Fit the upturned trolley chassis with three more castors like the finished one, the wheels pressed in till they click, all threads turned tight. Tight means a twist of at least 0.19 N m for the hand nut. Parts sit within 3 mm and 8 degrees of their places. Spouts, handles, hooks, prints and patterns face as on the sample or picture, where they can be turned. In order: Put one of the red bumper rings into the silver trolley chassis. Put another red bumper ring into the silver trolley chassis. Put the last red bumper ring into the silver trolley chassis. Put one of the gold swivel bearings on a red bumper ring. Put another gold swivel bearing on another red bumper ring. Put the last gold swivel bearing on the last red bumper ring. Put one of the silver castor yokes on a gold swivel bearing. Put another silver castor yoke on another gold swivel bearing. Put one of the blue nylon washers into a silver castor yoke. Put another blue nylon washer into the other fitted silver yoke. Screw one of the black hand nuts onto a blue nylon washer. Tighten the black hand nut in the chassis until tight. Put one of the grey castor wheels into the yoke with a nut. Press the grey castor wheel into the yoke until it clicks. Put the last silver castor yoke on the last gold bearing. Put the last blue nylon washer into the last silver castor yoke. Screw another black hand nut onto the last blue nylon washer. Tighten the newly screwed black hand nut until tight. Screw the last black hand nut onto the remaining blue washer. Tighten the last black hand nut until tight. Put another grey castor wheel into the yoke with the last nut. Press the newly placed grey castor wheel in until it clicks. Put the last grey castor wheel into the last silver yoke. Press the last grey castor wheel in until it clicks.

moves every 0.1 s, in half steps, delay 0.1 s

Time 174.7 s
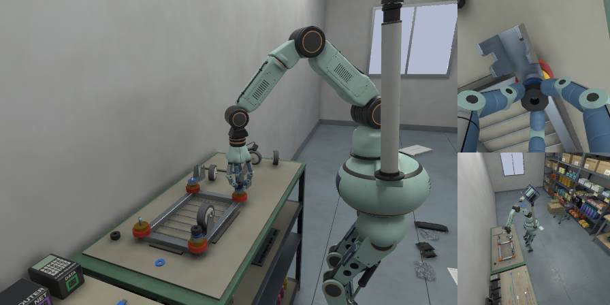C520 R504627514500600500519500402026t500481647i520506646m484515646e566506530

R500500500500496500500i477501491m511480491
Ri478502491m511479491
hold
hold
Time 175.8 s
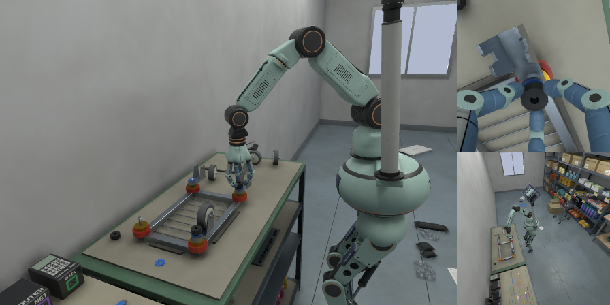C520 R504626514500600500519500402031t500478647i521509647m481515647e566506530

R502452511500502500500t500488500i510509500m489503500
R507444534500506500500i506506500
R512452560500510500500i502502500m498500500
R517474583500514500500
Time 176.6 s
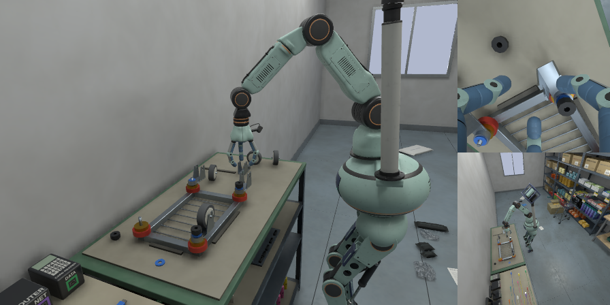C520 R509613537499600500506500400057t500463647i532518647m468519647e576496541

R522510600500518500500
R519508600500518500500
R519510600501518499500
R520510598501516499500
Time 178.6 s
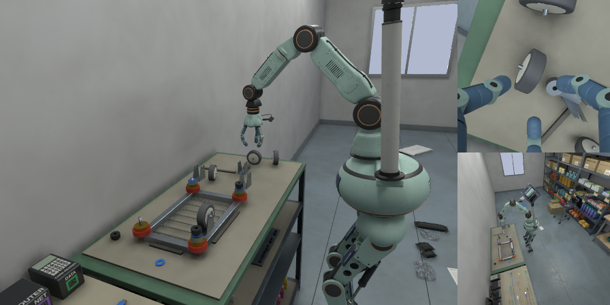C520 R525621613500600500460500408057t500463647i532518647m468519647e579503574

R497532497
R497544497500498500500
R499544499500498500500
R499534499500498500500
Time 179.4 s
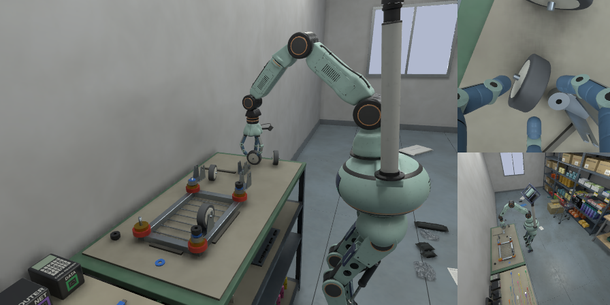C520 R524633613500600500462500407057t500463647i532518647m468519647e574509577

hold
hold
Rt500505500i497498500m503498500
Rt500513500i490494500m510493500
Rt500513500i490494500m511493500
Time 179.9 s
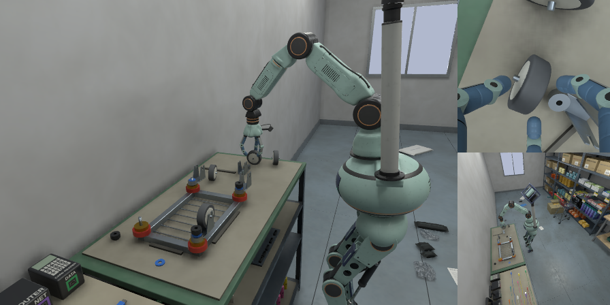C520 R524633613500600500462500407056t500465647i531518647m469519647e574509578

Rt500513500i489494500m511493500
Rt500513500i489494500m511494500
Rt500505497i495497497m505496497
Rt500510494i491492494m511491493
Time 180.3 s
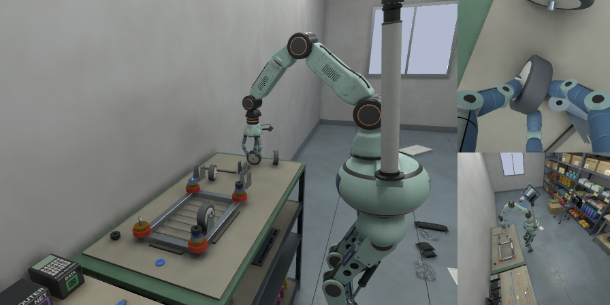C520 R524633613500600500462500407033t500477649i520513648m479513648e574509578

Rt500516491i484488489m517488489
Rt500517492i486490492m514490492
Rt500519492i489490494m511490494
Ri494489496m506489496
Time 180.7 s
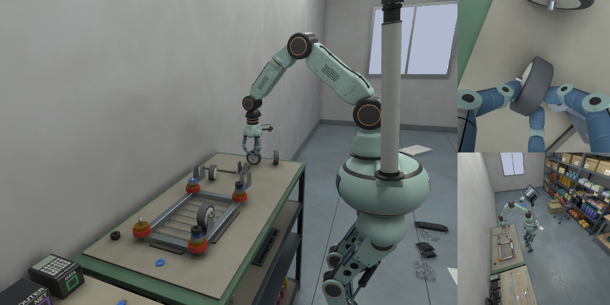C520 R524633613500600500462500407023t500477647i512512643m488512644e574509578

Rt500518492i495488496m506488495
hold
R500498500i495487495m505487495
R500482497500498500500
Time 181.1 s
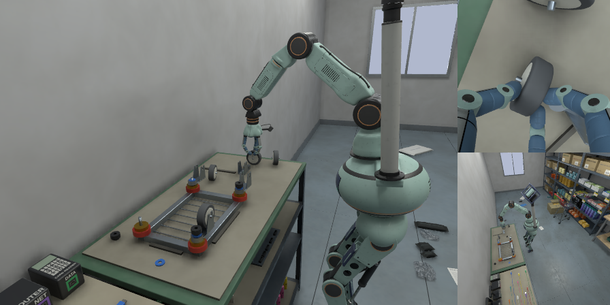C520 R524633613500600500462500407022t500477647i512512644m489512644e574509578

R499462490500496500500i496487495m504486495
R498446466500484500500
R497438438500470500500i497486496
R495442421500460500500m503486496
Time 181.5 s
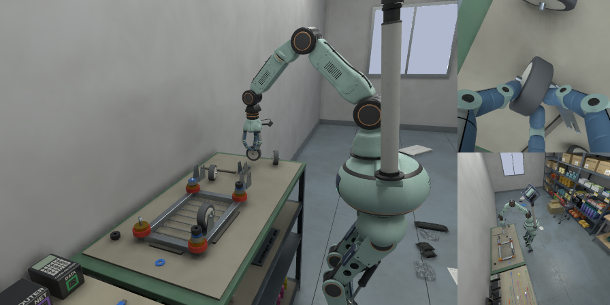C520 R524624608500600500470500405022t500476647i512512644m488512644e577505574

R493450411500456500500
R494460405499454499500
R494464402499454499500t500519491i498486496m502485496
R492468403500452500500
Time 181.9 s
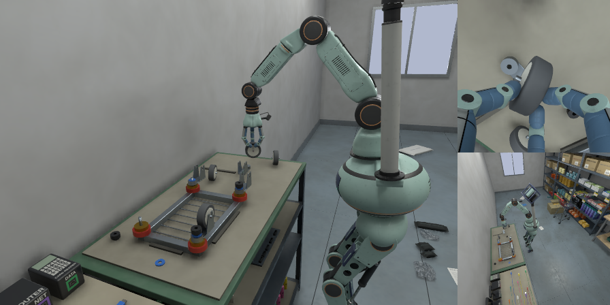C520 R522614588500600500503500400022t500476647i512511644m488511644e582496563

R492470401500452500500t500520491i499486496m501485496
R494474402499452499500
R492474401499452499500i500486497m500486496
R492474401497452500500
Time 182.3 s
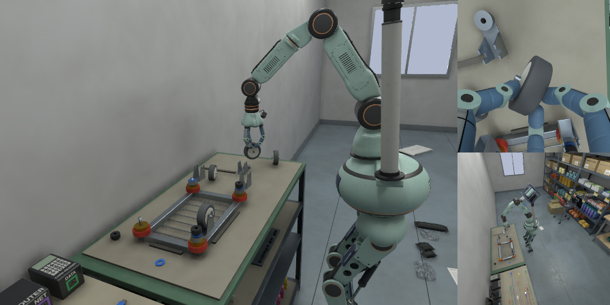C520 R521608567500600501539501408022t500475647i512511644m488510644e586491553

R492472401497452500500
R492472401499450499500
R492472401500450500500
R492474401499452501500
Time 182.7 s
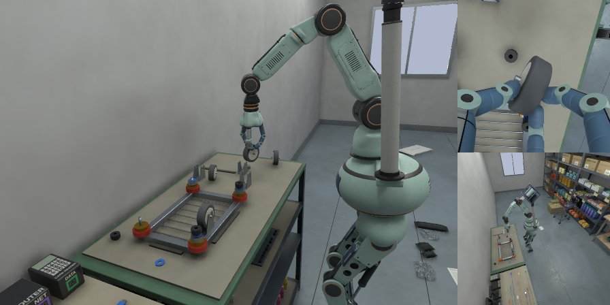C520 R519602545500600501570500428022t500475647i512510644m488510644e588489544

R494474402497454500500
R495478418497460500500
R495484439499470499500
R497490467500484500500
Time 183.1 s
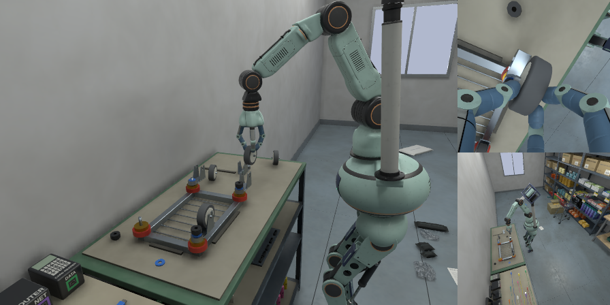C520 R517597526500600500589500454022t500475647i512510644m488510644e589488538

hold
hold
R500500500497500500500
hold
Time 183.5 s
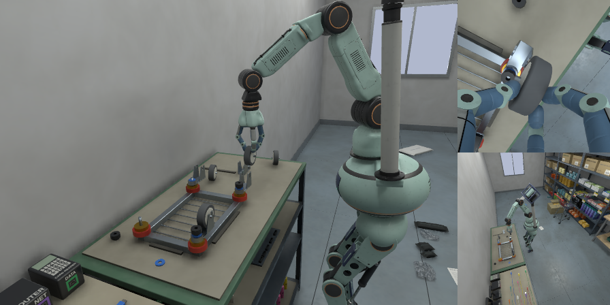C520 R517596523500600500591500458022t500475647i512510644m488510644e589488536

R500500500500500500500
hold
Rt500521490
R493504507500502500500
R484512512500504500500
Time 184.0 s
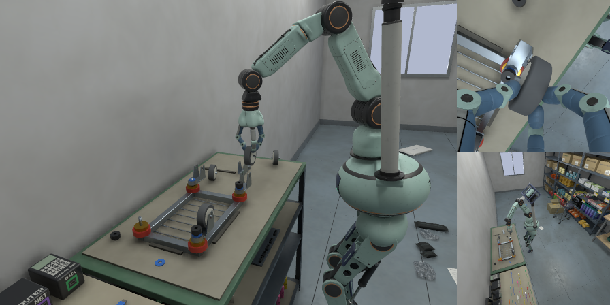C520 R517596523500600500591500458022t500475647i512510644m488510644e589488536

R480518516500504500500
R480522516500504500500
R487526512500504500500
R493526507
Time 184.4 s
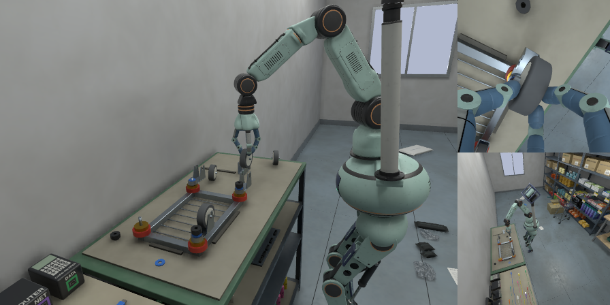C520 R513601526500600500589499455022t500475647i512510644m488510644e585490537

R497530503
R499536501
R500538500
R500536500
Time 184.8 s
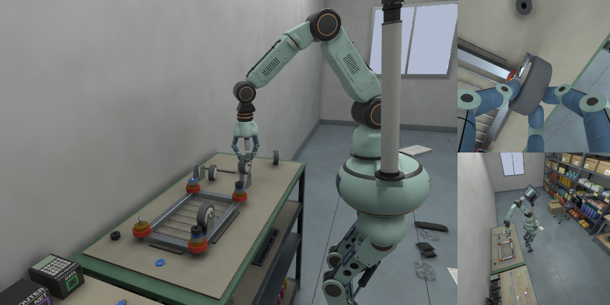C520 R512608527500600500589500455022t500475647i512510644m488510644e581493537

R500528500
R500524500
R500518500
R500516500
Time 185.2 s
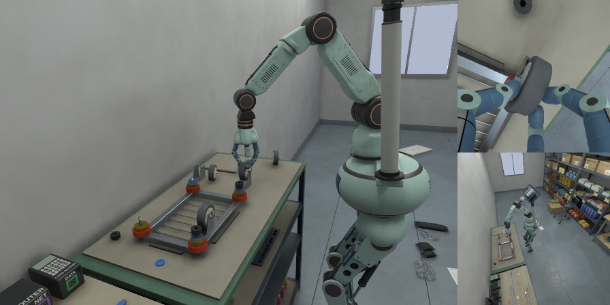C520 R512614527500600500589500455022t500475647i512510644m488510644e577496537

R499516501500496500500
R497514503500490500500
R497508503
R499504501500496500500
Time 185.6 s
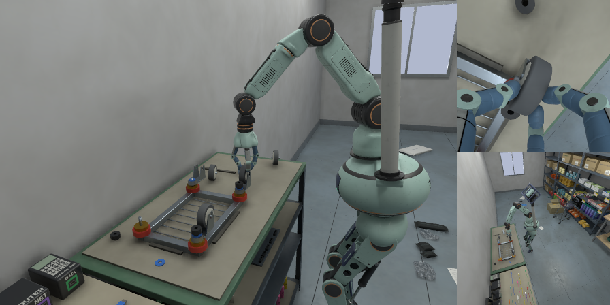C520 R512618527500600500591500458022t500475647i512510644m488510644e575497537

hold
hold
R501498499500506500500
R503498497500510500500
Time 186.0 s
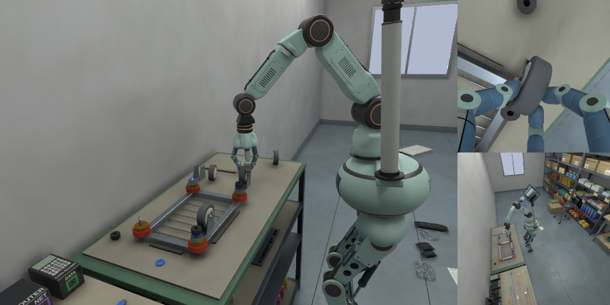C520 R512618527501600500591499459022t500475647i512510644m488510644e575497537

hold
hold
R501500501500502500500
hold
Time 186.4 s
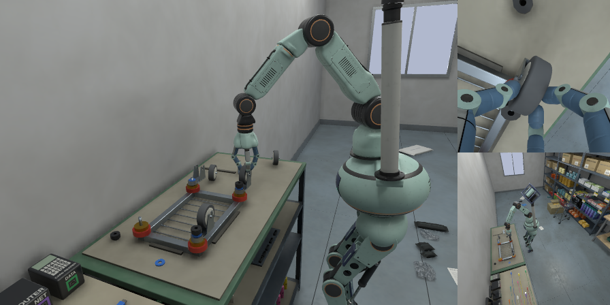C520 R512618527501600500589499455022t500475647i512510644m488510644e575497536

hold
Rt500517493i497493497m502493498
R500498500t500506498i500496499m500496499
Rt500499500i501500500m499500500
Rt500497500i503501500m497501500
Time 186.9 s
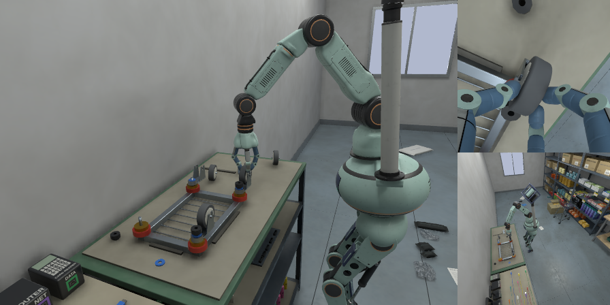C520 R512618527500600500589499455023t500475647i512511644m488511644e575497537

Rt500495499i505502500m495502500
Rt500490499i515507501m485507501
Rt500492499i514506502m484506502
Rt500497500i511504502m489504502
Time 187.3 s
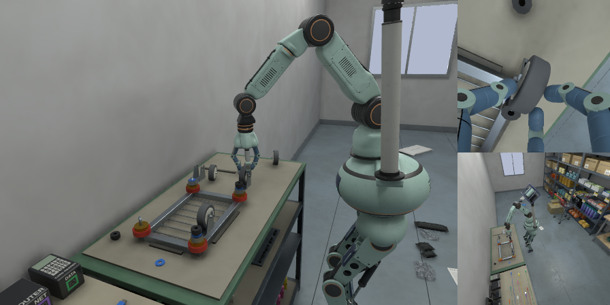C520 R512618527501600500589499455035t500468647i518513645m482514645e575497536

Rt500501500i505501501m495501501
hold
hold
R500498500
R501494499
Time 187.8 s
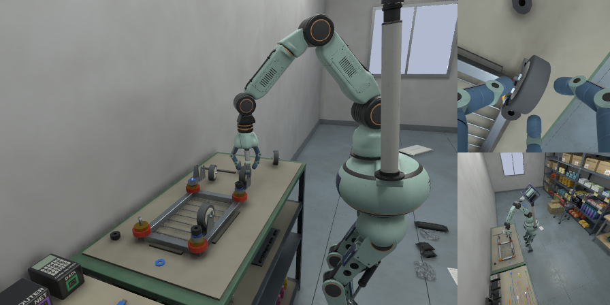C520 R512618527501600500589499455052t500466647i529517646m471517646e575497536

R501484499
R504476499
R510474496
R514476492
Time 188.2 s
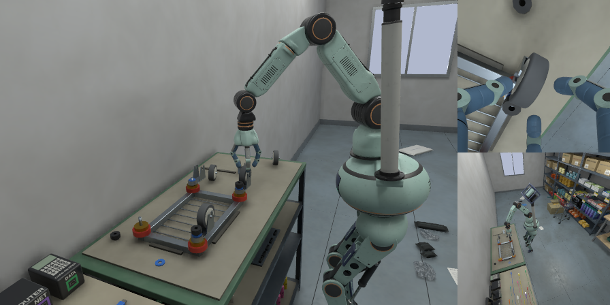C520 R512615527500600500589500455052t500466647i529517646m471517646e577496537

R519484491
R520496489
R516504491
R512510495
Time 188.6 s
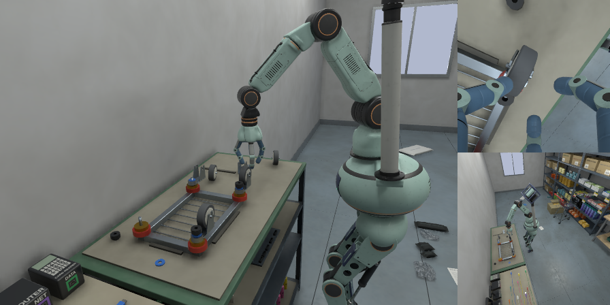C520 R516611525500600500589500454052t500466647i529517646m471517646e581493536

R506514497
R501516499
R500514500
R501518501
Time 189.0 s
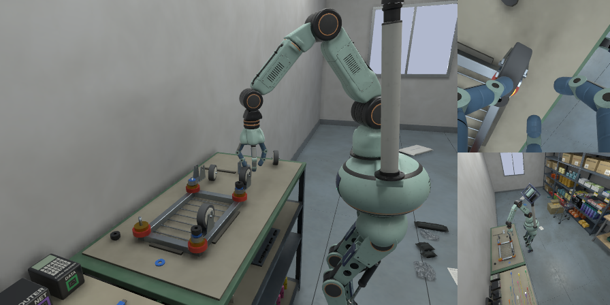C520 R518614524500600500589500455051t500466646i529517646m471517646e581493536

R501524501
R503528500
R504532499t500497502
R504534499t500496503
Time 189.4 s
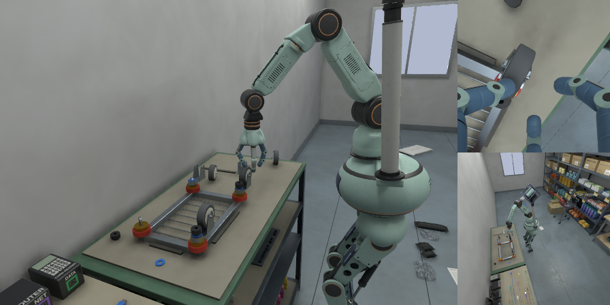C520 R517614524498600501589502455050t500469644i529517646m471517646e581493536

R504534499t500495504
Rt500494505
Rt500493505
Rt500492506
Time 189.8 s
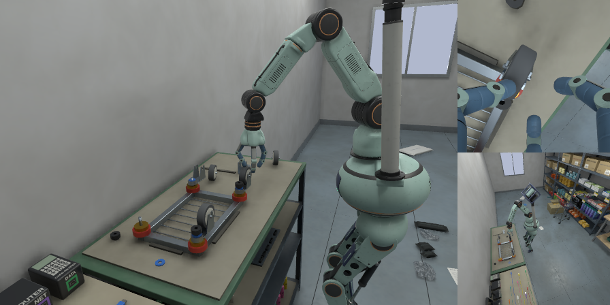C520 R517615524496600501589504454049t500470644i529517646m471517646e581493535

R506532497t500491506
R506524497t500490506
R506514497t500490505
R504502499t500490504
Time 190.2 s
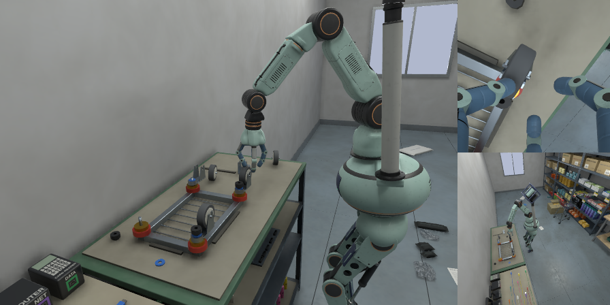C520 R517614524496600502589505454050t500468646i529517646m471517646e581493535

R501490501
R498476510497504494500
R498464521499512496500t500500499
R499470552499528499500t500506497
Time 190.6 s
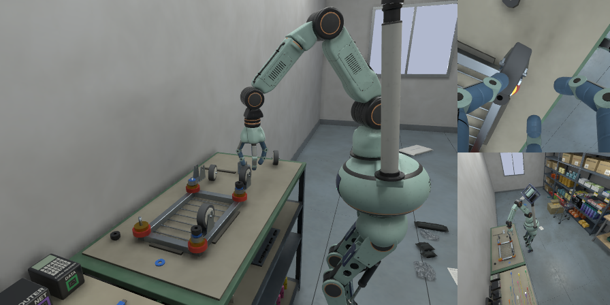C520 R518611525499600500589501454056t500459650i529517646m471517646e583492536

R498486583499546499500t500506497
R496504599499554499500t500504498
R493516599501556499500
R495526597503556500500
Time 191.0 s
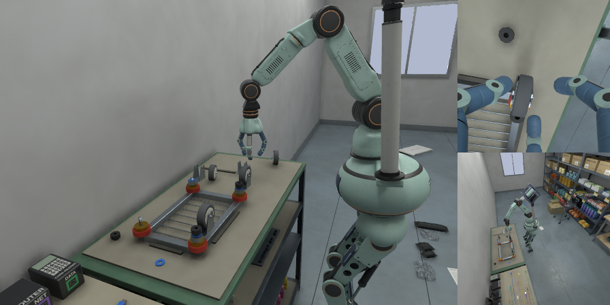C520 R518607540500600499571499430052t500465647i529517646m471517646e585491542

R496532596503554500500
R496534596500554500500
R496534596500554500500
R496534596503554500500
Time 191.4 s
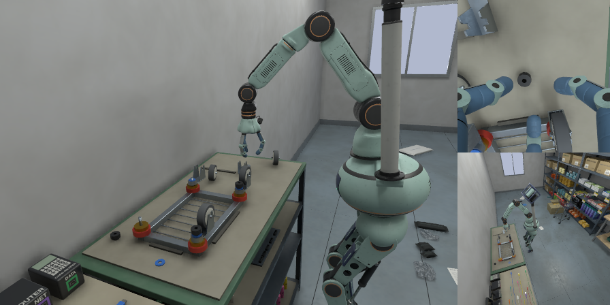C520 R517614561500600499537499407052t500466647i529517646m471517646e581494551

R495536595503554500500
R495536595503554500500
R495536592501552501500
R495542589500550500500
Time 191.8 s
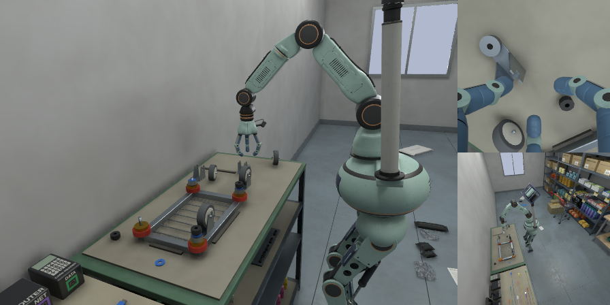C520 R516621582500600500496500400052t500466647i529517646m471517646e576500561

R497548582500546500500
R498548559503534500500
R499544534503520500500
R499526514
